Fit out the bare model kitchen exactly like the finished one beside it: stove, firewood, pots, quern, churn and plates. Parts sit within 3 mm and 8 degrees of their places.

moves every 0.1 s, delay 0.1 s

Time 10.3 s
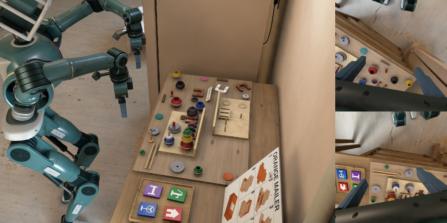C541 R454713505500600501484499599110e401643454 L461714589500600500482500598110e413665646

hold
B501500498
B502501492
B504503483
B507505474
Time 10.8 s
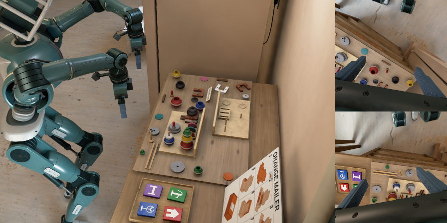C541 R453713502500600501486499599110e399643453 L463714587500600500485500599110e416665645

B510506466
B512507458
B513508451
B515508445
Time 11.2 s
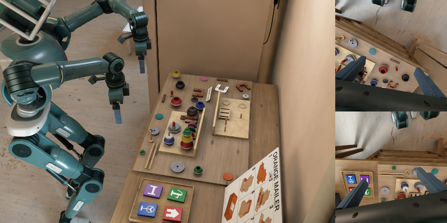C541 R449713492500600501501499600110e390643451 L471714574500600500499500600110e431665639

B517509439
B518510433
B519511429
B520512426
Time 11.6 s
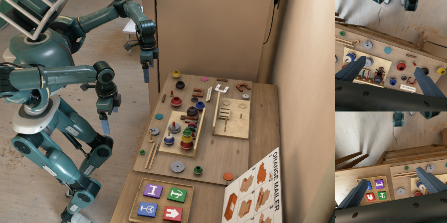C541 R442713479500600501519499598110e375643449 L479714555500600500517500598110e453665625

B522512422
B523512420
B522512420
B522512419
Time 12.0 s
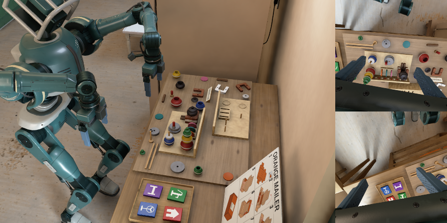C541 R430713464501600501542499591110e358643452 L484714529500600500541500591110e476665604

B522512420
B522512422
B521512424
B520511428
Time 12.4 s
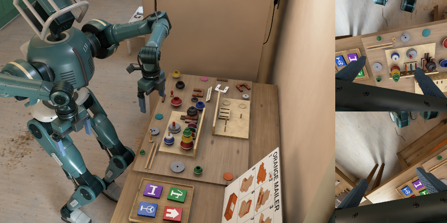C541 R414713453501600501562499578110e341643458 L482714504500600500561500579110e492665578

B519510430
B518510436
B516509442
B514508449
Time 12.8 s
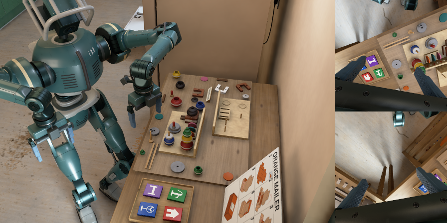C541 R399713447501600500577499564110e329643466 L476714483500600500576500565110e501665553

B512507456
B510506463
B508505470
B505504479
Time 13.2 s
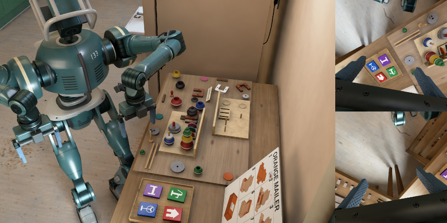C541 R390713445501600500584499555110e322643472 L470714471500600500583500556110e503665538

B503502487
hold
hold
hold
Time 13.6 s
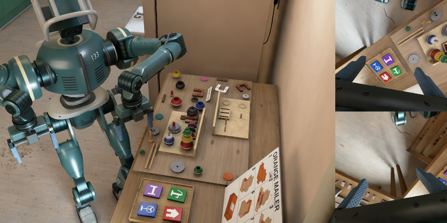C541 R388713444501600500585499553110e321643474 L469714469500600500584500554110e503665535

hold
hold
hold
Le502507498
Le504517495
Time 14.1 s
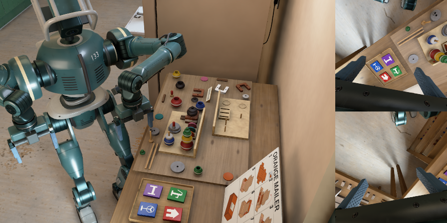C541 R388713444501600500585499553110e321643474 L469713469500600500584500554110e504666535

Le505524494
Le503526492
Le502526493
Le500526492
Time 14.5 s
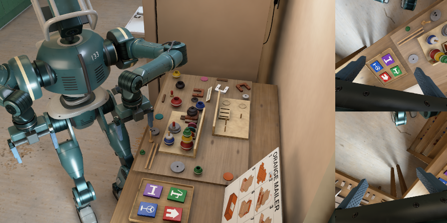C541 R388713444501600500585499553110e321643474 L469714469500600500584500554110e505677532

Le499526493
L500500500e498521494
Le498512496
hold
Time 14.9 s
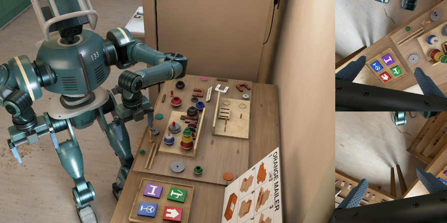C541 R388713444501600500585499553110e321643474 L469714469500600500584500554110e505686530

hold
hold
L504497506500497500466e505495506
L508496514500494500500e512489515
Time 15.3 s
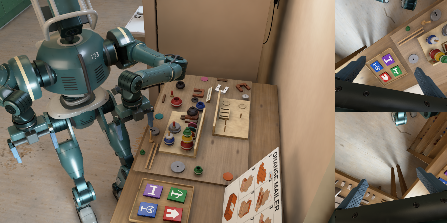C541 R388713444501600500585499553110e321643474 L470713470500600500583500555108e505685530

L516501527499489500500e522485529
L524508538500484500500e529482544
L529512547500481500500e530481555
L530514551500479501500e528494558
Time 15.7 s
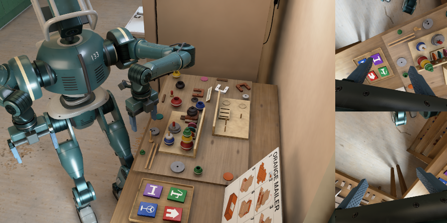C541 R388713444501600500585499553110e321643474 L481717488500600499566500575076e517678548

L530515552500479501500e524507558
L532517553501479500500
L532517552501479500500
L531516551501479500500
